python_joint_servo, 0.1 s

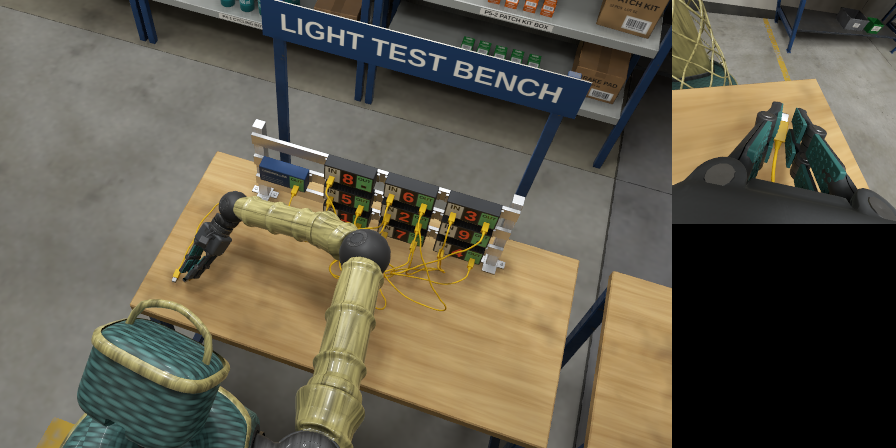R joints 82 10 66 71 -36 -62 77, 686 192 894, -54 49 -68, 66 75 2, 16. Torso joints 814. Base. Camera -191 -264 2591, 54 4 -84, 11 -99 3
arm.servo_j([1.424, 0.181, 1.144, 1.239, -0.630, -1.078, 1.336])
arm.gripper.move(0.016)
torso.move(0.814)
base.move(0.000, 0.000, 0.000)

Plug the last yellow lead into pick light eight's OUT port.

arm.servo_j([1.416, 0.316, 1.146, 1.440, -0.568, -0.732, 1.521])
arm.gripper.move(0.015)
torso.move(0.815)
